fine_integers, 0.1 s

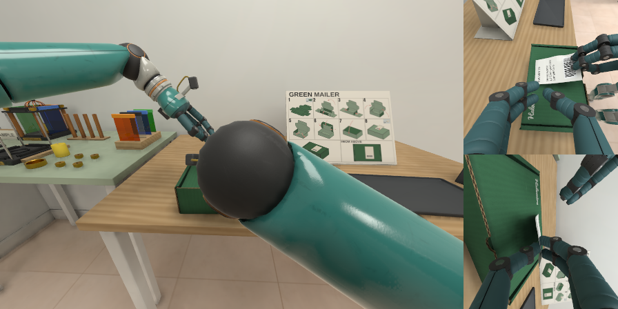R 519 -17 908, 91 -3 -41, 41 0 91, 0, tips 0 -7 144, 12 4 147, -12 7 145. L 602 64 936, 1 -67 -74, -100 0 -1, 5, tips 0 12 145, 12 -10 147, -12 -11 146. Base. Head 0 24. Camera 200 0 1062, 92 0 -40, 0 -100 0
51876,-1746,90762,15244,14897,9500,0,0,-744,14441,1152,450,14650,-1152,653,14539,60232,6426,93627,17954,-18024,7042,507,0,1167,14501,1152,-1046,14674,-1152,-1054,14619,0,0,0,-22,4145

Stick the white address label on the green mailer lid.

51861,-1745,89229,15483,15142,9278,0,0,-30,14132,1152,-308,14314,-1151,9,14248,60126,3226,92827,17959,-18024,7045,560,0,1196,14513,1151,-1050,14670,-1151,-1089,14632,1,-9,1,-28,4145
